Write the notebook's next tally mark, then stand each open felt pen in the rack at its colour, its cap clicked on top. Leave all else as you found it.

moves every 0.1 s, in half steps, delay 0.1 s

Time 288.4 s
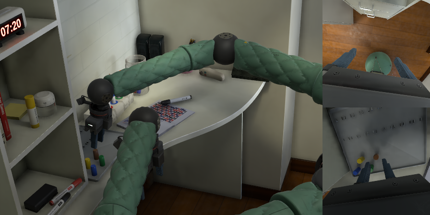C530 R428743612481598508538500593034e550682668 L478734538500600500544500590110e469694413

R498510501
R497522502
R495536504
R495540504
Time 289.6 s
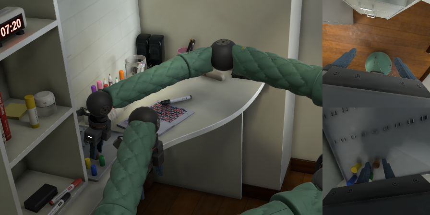C530 R425755613481598508538500593034e548687667 L478734538500600500544500590110e469694414

R501496502500500500466
hold
R503496500
hold
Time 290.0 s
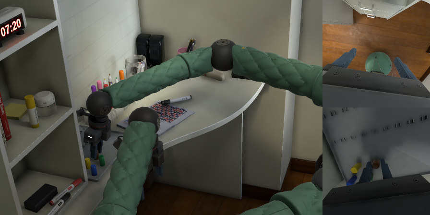C530 R425755613481598508538500593019e548687667 L478734538500600500544500590110e469694414

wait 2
R503492500
R503482500
R503464508
R506446523
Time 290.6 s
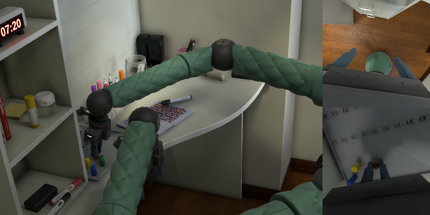C530 R425754613481598508538500593018e548687667 L478734538500600500544500590110e469694414

R512434543
R517432567
R519434585e529480526
R522440595e533480528
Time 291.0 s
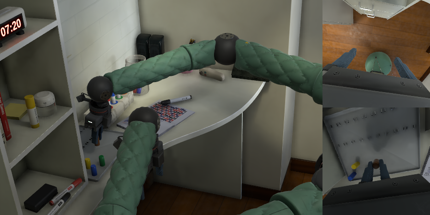C530 R427742621481598508538500593018e552682671 L478734538500600500544500590110e469694414

R520444596e532488527
R520446599e530492525
R519450598e524492520
R518452600e526492518
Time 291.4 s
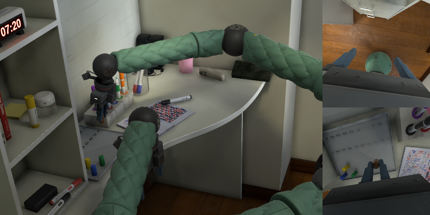C530 R430731641481598507538500593018e561677678 L478734538500600500544500590110e469694413

R518452603e522496516
R518454603e519494513
R518458603e515498511
R516456607e513496508
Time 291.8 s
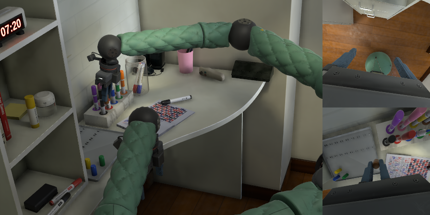C530 R434722661481598507538500593018e568674683 L478734538500600500544500590110e469695413

R514462604e505502504
R510464606e499500498
R507468606e491500494
R505472605e485502489
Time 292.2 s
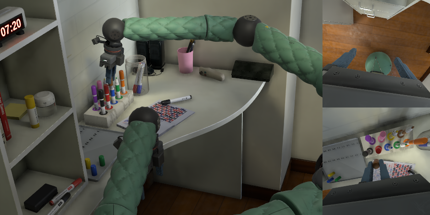C530 R436714683481598507538501593018e573673686 L478734538500600500544500590110e469694413

R497482606e472508481
R489494604e454514471
R481510593e446518463
R477526574
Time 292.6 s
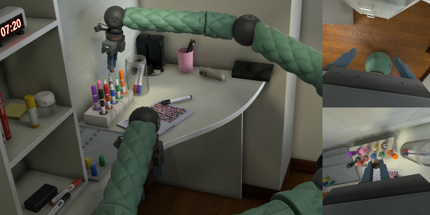C530 R435711705481598507538501593018e571672685 L478734538500600500544500590110e469694413

R480530547
R486524522
R496514505
hold
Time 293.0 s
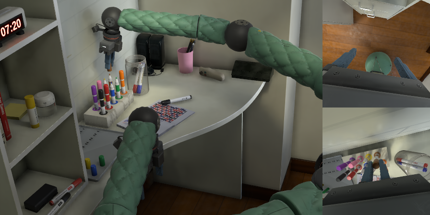C530 R431717716481598507538500593018e564675680 L478734538500600500544500590110e469694413

hold
hold
hold
hold
hold
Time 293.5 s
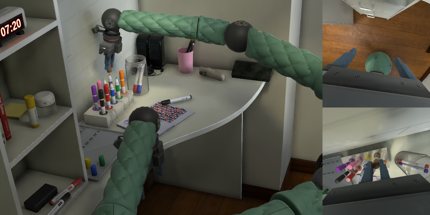C530 R431717716481598508538500593018e564676680 L478734538500600500544500590110e469694413

R503496498
R502496496
hold
hold
hold
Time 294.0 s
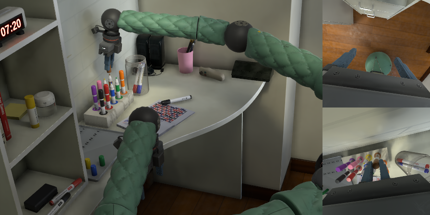C530 R430717716481598508538500593018e564676680 L478734538500600500544500590110e469694413

R504504499
R504514499
R503526500
R502532499
R502536499
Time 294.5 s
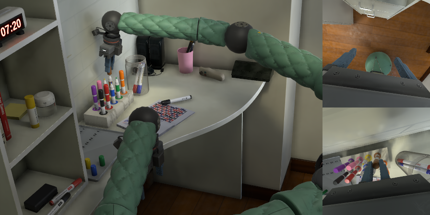C530 R430720716481598508538500593018e565677681 L478734538500600500544500590110e469694413

R503536500
R502532499
R502524499
hold
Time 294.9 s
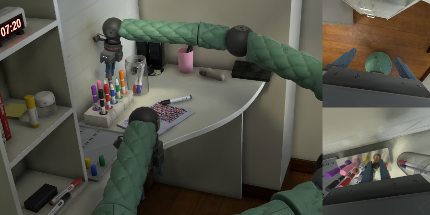C530 R430727716481598508538500593018e565681682 L478734538500600500544500590110e469694413

R500520500
R502508499
R504498499e479500485
R504496499
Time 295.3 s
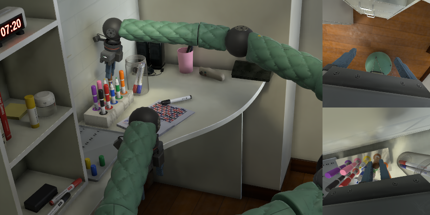C530 R430727716481598508538500593018e564681681 L478734537500600500544500590110e469695413

hold
hold
hold
hold
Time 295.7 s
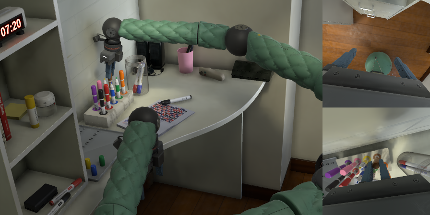C530 R430727716481598508538500593018e565680682 L478734538500600500544500590110e469694413

hold
R503494498500500500516
hold
hold
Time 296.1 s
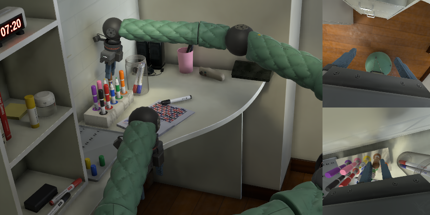C530 R430726716481598508538500593033e565680682 L478734538500600500544500590110e469694413

hold
R502492499
R502482499
R503468490
R506454474
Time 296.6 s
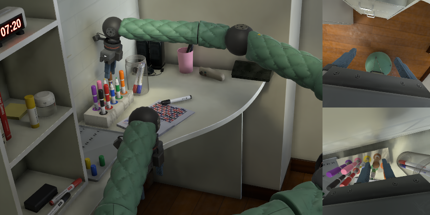C530 R430725716481598508538500593034e565679681 L478734538500600500544500590110e469694413

R507454448
R508466423e495492496
R508484403e499494498
R509494393e496500498
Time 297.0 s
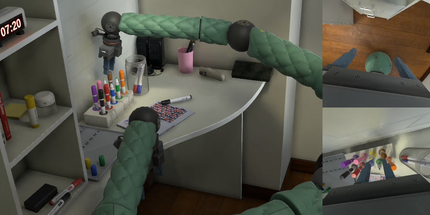C530 R431717706481598508538500593034e568676683 L478734538500600500544500590110e469694413

R509502387e495504496
R507506386e487508492
R507508386e485506489
R508508388e481508487
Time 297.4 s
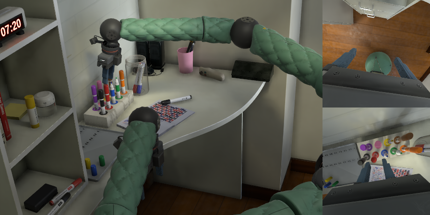C530 R432718684481598508538500593034e570674685 L478734538500600500544500590110e469694413

R509510390e477510485
R508512388e471510481
R508516388e470510480
R507516391e465508476
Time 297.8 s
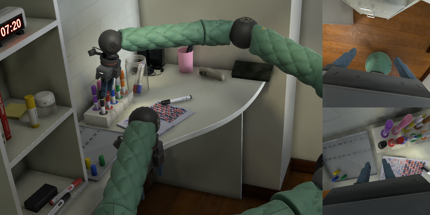C530 R434720661481598508538500593034e569674683 L478734538500600500544500590110e469694413

R507518391
R507520386
R506522392
R506526392e455514466
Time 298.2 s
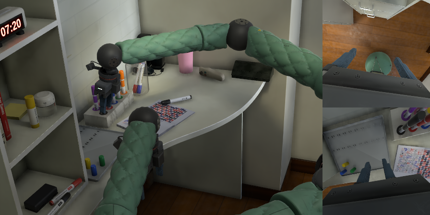C530 R434725638481598508538500593034e564674680 L478734537500600500544500590110e469695413

R505530395e453514462
R505534398e456516463
R502544404
R499552414
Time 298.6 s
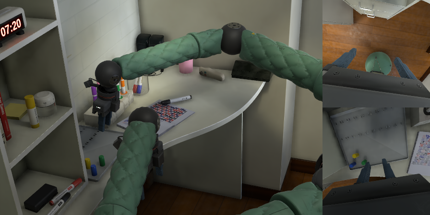C530 R435731616481598508538500593034e557675674 L478734537500600500544500590110e469694413

R497550435
R498542457
R499524481
hold
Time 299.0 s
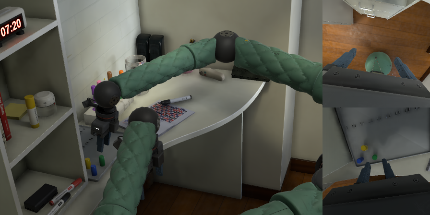C530 R434742602481598508538500593034e550680668 L478734538500600500544500590110e469694414

hold
R503496500
hold
R500502500
R500510503
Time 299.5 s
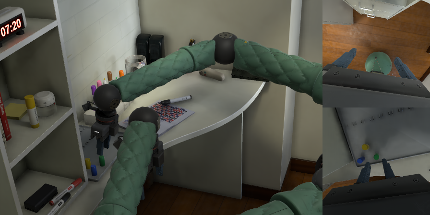C530 R434743601481598508538500593034e550681668 L478734537500600500544500590110e469694414

R498522504e487518489
R495534504e486522488
R495540504
R495538504
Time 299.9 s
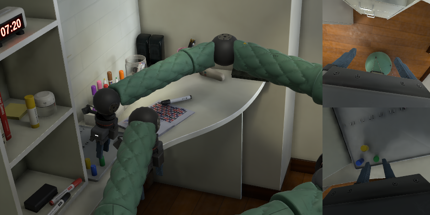C530 R433748602481598508538500593034e549683667 L478734538500600500544500590110e469694414

R495526504
R498516504
R500506503
hold
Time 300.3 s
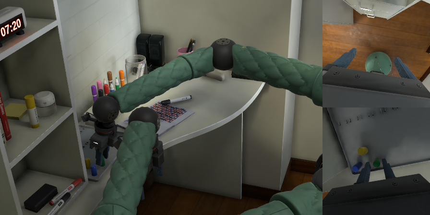C530 R432754602481598508538500593034e548687667 L478734538500600500544500590110e469694414

hold
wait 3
R504496502
hold
hold
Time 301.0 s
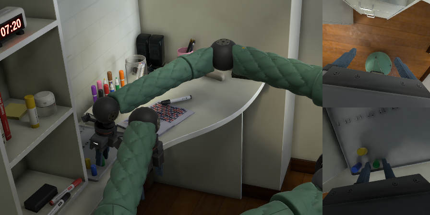C530 R432755602481598508538500593034e548687667 L478734538500600500544500590110e469694414

hold
R501498502500500500466
hold
hold
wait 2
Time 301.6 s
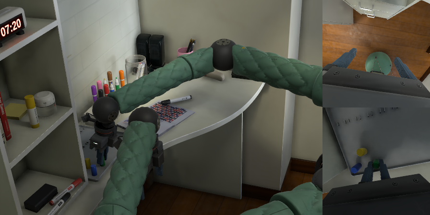C530 R431755603481598508538500593018e548687667 L478734538500600500544500590110e469694414

R503496500
R503490500
R503482500
R505464506
R505444516e503478500
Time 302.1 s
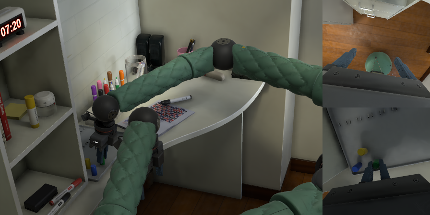C530 R432753603481598508538500593018e548687667 L478734538500600500544500590110e469694414

R504430536
R505426558
R508434576
R509442590e528484524
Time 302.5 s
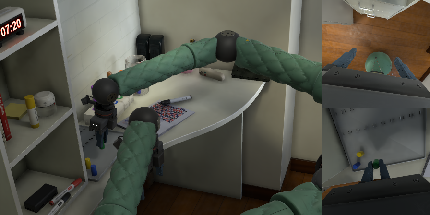C530 R432740611481598508538500593018e552680670 L478734537500600500544500590110e469694414

R508450596e526486523
R510452602e530490525
R511458603
R510460602
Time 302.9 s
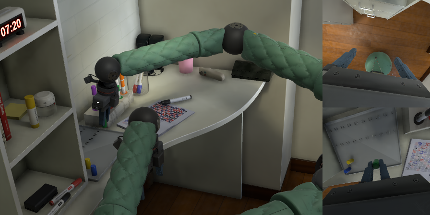C530 R434730631481598508538500593018e560676677 L478734538500600500544500590110e469694413

R509464605
R510466602e521496515
R509468605
R510466606
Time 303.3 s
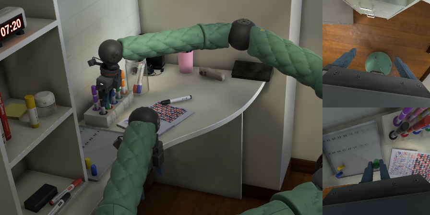C530 R435723652481598507538500593018e567675682 L478734538500600500544500590110e469695413

R511470608
R510472606e509500506
R509474607
R509474607
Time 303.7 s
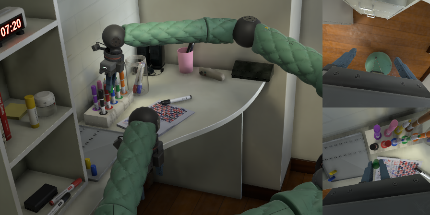C530 R437718674481598507538500593018e572674686 L478734538500600500544500590110e469695413

R510480609
R510484606e492506496
R510494596e488506494
R508502583e484512492
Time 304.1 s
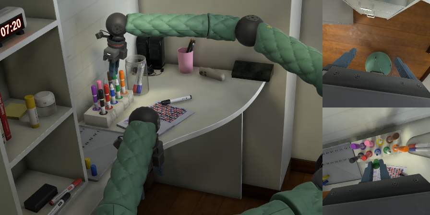C530 R438714696481598507538500593018e575673688 L478734538500600500544500590110e469695413

R506512560e481520491
R503514532e483516490
R503508510e480514490
hold
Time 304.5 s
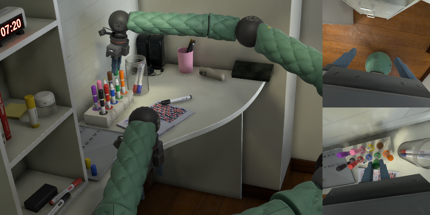C530 R439717707481598508538500593018e576674688 L478734538500600500544500590110e469694413

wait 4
R502498499
hold
R502498496
hold
hold
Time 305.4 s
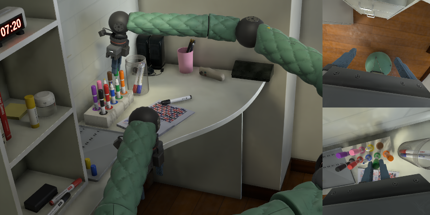C530 R439717707481598508538500593018e576675688 L478734538500600500544500590110e469694413

hold
R502504499
R502514499
R502526499
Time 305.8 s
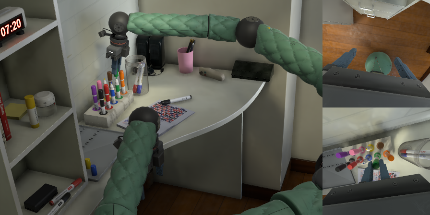C530 R439718706481598508538500593018e576675688 L478734538500600500544500590110e469694413

R501532502
R501536502
R502534499
R500532497
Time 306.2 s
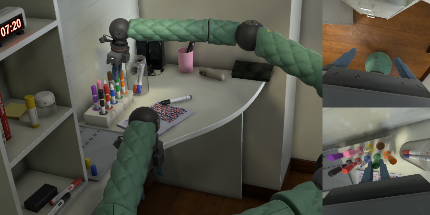C530 R438726707481598508538500593018e576679689 L478734538500600500544500590110e469694413

R500526500
hold
R500520500
R502510499e485502489
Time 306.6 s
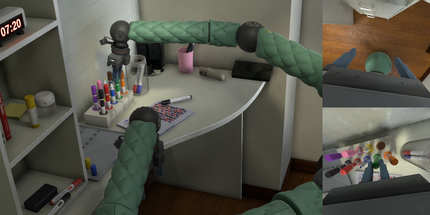C530 R438727707480598508538500593018e575680689 L478734537500600500544500590110e469694413

R504498499
R504496499
hold
hold
